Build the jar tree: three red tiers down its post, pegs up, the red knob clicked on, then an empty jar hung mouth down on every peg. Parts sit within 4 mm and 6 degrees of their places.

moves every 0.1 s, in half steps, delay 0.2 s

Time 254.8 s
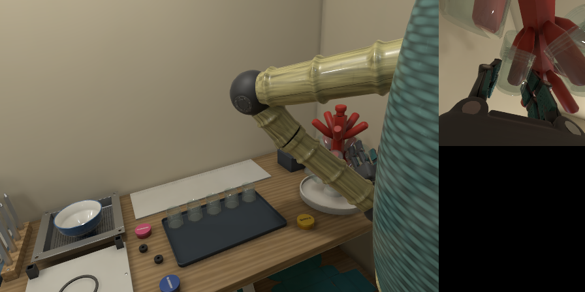C525 R608618468517472594419442497051e515549435

hold
R500500500500500500512
R500500500
hold
hold
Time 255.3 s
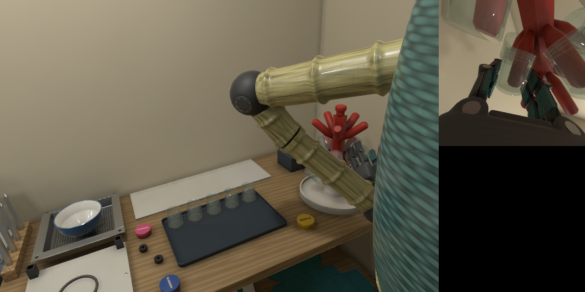C525 R608618469517472594419442497051e515549435

hold
hold
R504496486
R508490469e499506498
R512484445e497514490
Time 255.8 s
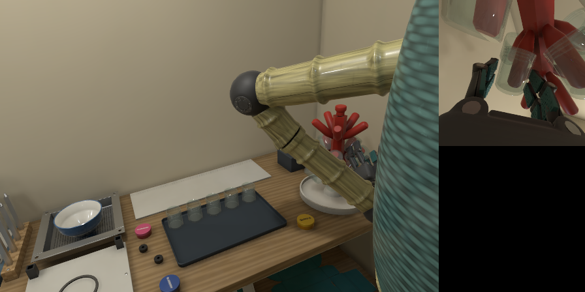C525 R608618468517472594419442497063e515549435

R516478429500502500500e497516488
R512482440497510505500
R506488461496520509500
R498490471495530512500
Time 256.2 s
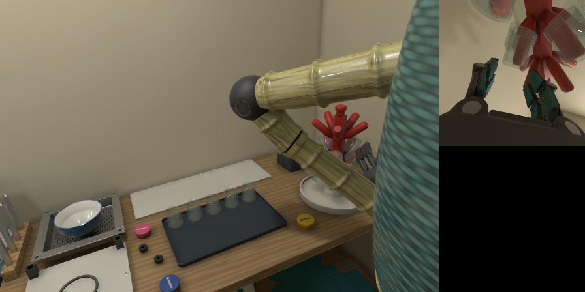C525 R611615456519473595419441499063e515552433

R492490473494534514500e507412531
R486490471492534517500e512402536
R479490470492534517500
R473490470492534517500
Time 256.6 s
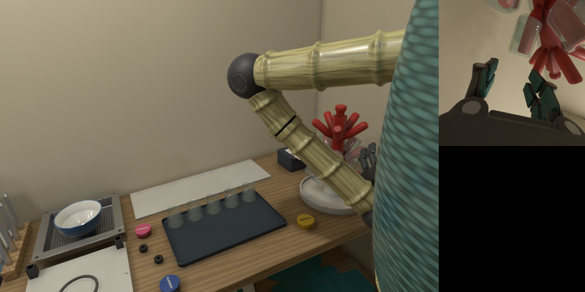C525 R610613449541481589427434519063e514539437

R469490469492534517500
R462490469492534517500e532402533
R458492468491534519500e538404533
R453494472491534519500e542412530
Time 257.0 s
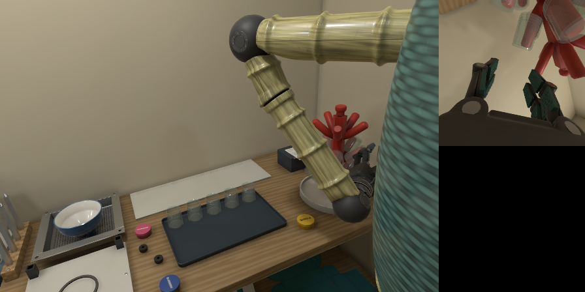C525 R605611443561491578441429538063e517517443

R447494473493534519500e543418529
R441494475491534519500e550424530
R436496478491532519500e550432530
R433498481491532519500e552444529
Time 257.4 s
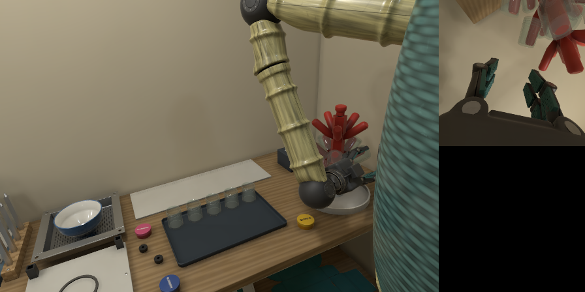C525 R593609435581508558467425557063e526498449

R430498486491532519500e551452527
R423498492491532519500e554458531
R420500497491532519500
R418504502491532521500
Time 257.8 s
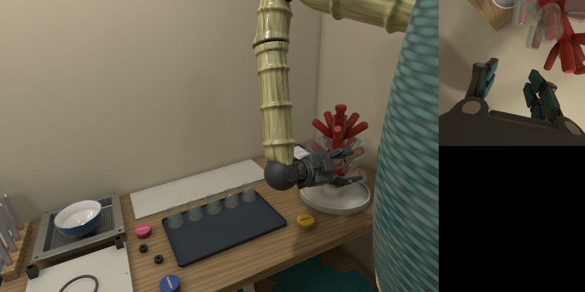C525 R578608431590524536492426567063e537485455

R415504509489532522500
R411504516489532522500
R411506525489530522500e551502535
R414510532489530522500
